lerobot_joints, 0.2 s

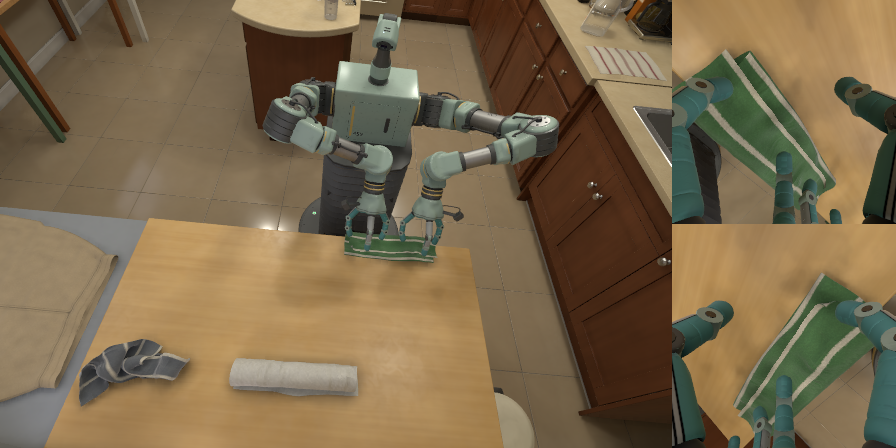R joints 117 10 -111 115 -129 86 84, 498 14 932, 53 0 -85, -85 0 -53, 97, tips 0 -56 147, 49 29 147, -49 29 147. L joints 122 40 -120 130 -133 80 72, 495 183 932, 53 0 -85, 85 0 53, 96, tips 0 56 147, 49 -28 147, -49 -28 147. Torso joints 258. Base. Camera 1108 -97 1848, -58 1 -82, -8 99 7
{"right_j1.pos": 117.2, "right_j2.pos": 9.8, "right_j3.pos": -110.9, "right_j4.pos": 115.2, "right_j5.pos": -129.4, "right_j6.pos": 86.1, "right_j7.pos": 83.5, "right_grip.pos": 68, "right_thumb_x.pos": 0.0, "right_thumb_y.pos": -56.0, "right_thumb_z.pos": 147.0, "right_index_x.pos": 48.9, "right_index_y.pos": 28.5, "right_index_z.pos": 146.7, "right_middle_x.pos": -49.0, "right_middle_y.pos": 28.5, "right_middle_z.pos": 146.9, "left_j1.pos": 122.4, "left_j2.pos": 39.9, "left_j3.pos": -120.2, "left_j4.pos": 130.5, "left_j5.pos": -133.2, "left_j6.pos": 80.1, "left_j7.pos": 71.9, "left_grip.pos": 68, "left_thumb_x.pos": 0.0, "left_thumb_y.pos": 55.9, "left_thumb_z.pos": 146.6, "left_index_x.pos": 48.5, "left_index_y.pos": -28.2, "left_index_z.pos": 146.6, "left_middle_x.pos": -49.1, "left_middle_y.pos": -28.1, "left_middle_z.pos": 146.6, "t1.pos": 257.8, "forward.pos": 0.0, "left.pos": 0.0, "turn_left.pos": 0.0}

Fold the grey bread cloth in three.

{"right_j1.pos": 117.1, "right_j2.pos": 10.2, "right_j3.pos": -111.0, "right_j4.pos": 115.5, "right_j5.pos": -129.5, "right_j6.pos": 85.9, "right_j7.pos": 83.5, "right_grip.pos": 68, "right_thumb_x.pos": 0.0, "right_thumb_y.pos": -56.2, "right_thumb_z.pos": 147.0, "right_index_x.pos": 48.5, "right_index_y.pos": 28.7, "right_index_z.pos": 146.7, "right_middle_x.pos": -48.7, "right_middle_y.pos": 28.8, "right_middle_z.pos": 146.8, "left_j1.pos": 122.3, "left_j2.pos": 39.4, "left_j3.pos": -120.0, "left_j4.pos": 130.3, "left_j5.pos": -133.1, "left_j6.pos": 80.2, "left_j7.pos": 72.1, "left_grip.pos": 68, "left_thumb_x.pos": 0.0, "left_thumb_y.pos": 56.0, "left_thumb_z.pos": 146.6, "left_index_x.pos": 48.5, "left_index_y.pos": -28.3, "left_index_z.pos": 146.7, "left_middle_x.pos": -48.5, "left_middle_y.pos": -28.5, "left_middle_z.pos": 146.7, "t1.pos": 257.8, "forward.pos": 5.7, "left.pos": -25.2, "turn_left.pos": 0.0}
